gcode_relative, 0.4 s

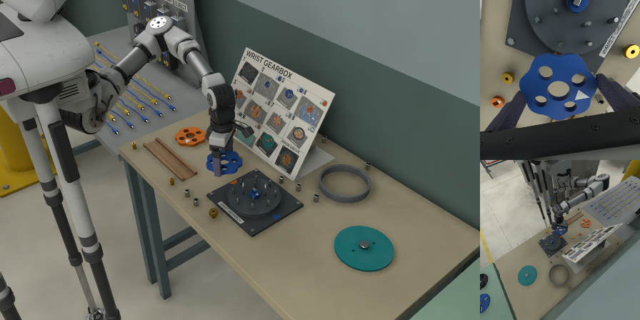R 532 -271 98, 0 1 -100, -81 -58 0, 108. Base. Camera -139 -1209 998, 49 62 -62, 78 -63 -2

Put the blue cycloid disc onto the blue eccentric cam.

G91 G1 X11.2 Y-60.7 Z6.2 A-0.2 B0.1 C16.3 S97.9
